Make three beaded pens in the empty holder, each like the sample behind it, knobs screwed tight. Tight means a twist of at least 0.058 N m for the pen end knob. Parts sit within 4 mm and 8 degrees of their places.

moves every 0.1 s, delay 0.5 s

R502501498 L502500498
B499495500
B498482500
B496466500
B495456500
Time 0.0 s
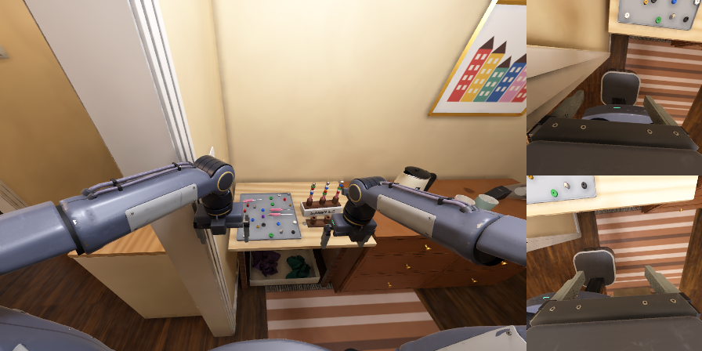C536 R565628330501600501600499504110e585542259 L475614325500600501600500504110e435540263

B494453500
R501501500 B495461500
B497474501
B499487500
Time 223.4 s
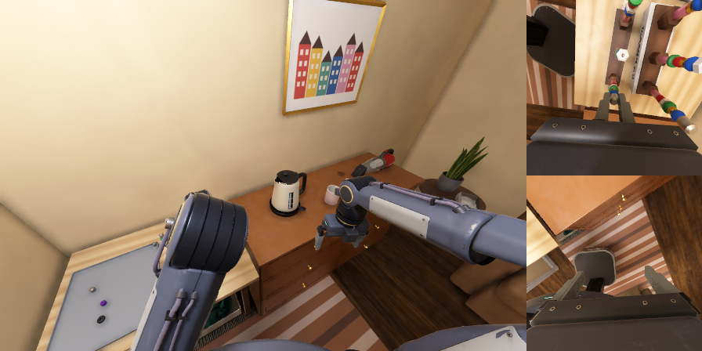C537 R558630329500600500600500504110e577542259 L451655347500600502446498584015e480554288

L499501499500552501500e478491497
L499501499500553501500
L499501499500554501500
L499501499500554501500
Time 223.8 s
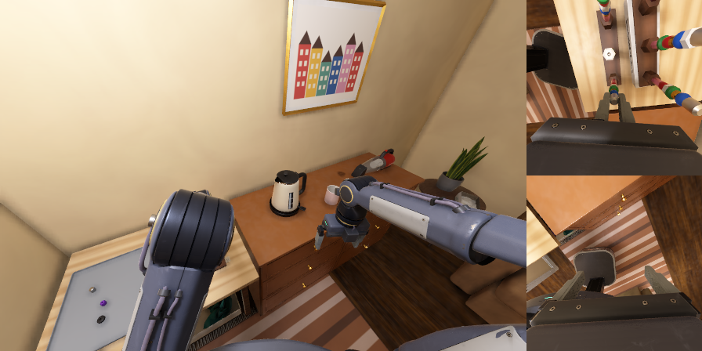C537 R558630329500600500600500504110e577542259 L451655348500600502494498600015e473551288

L499500499500552501500
L499500499500552501500
L499501499500552501500
L499501499500553501500e483498498
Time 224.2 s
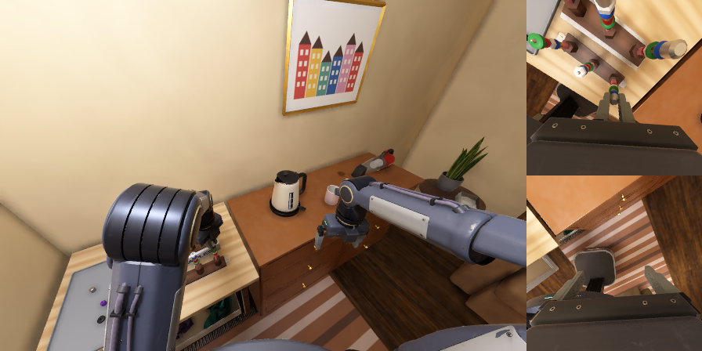C537 R558630329500600500600500504110e577542259 L451656348500600502568499573015e462548288

L499500499500553501500
L500500499500553501500
L499501499500552501500
L499501499500553502500
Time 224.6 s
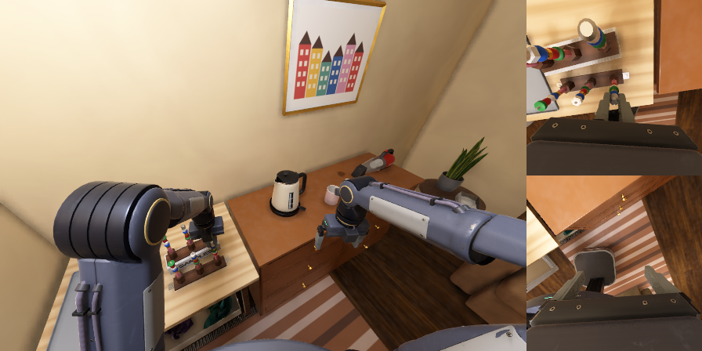C537 R558630329500600500600500504110e577542259 L451656348500600501600500502015e452547288

L499501499500553502500
L499501499500552501500
L499500499500552501500
L500500499500553501500e488500498
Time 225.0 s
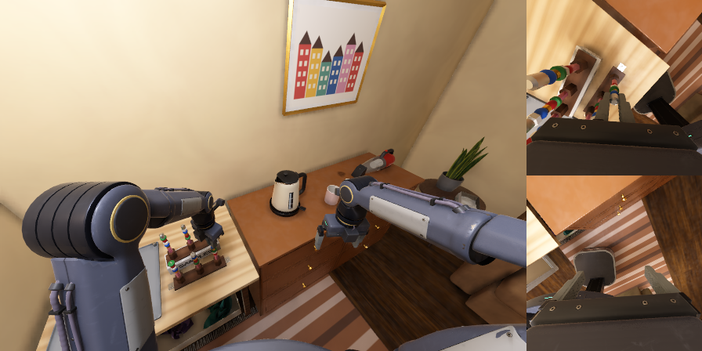C537 R558630329500600500600500504110e577542259 L451655348500600501570501429015e444547288

L500501499500553501500
L500501499500553501500
L499501498500552500500
L499500498500553501500
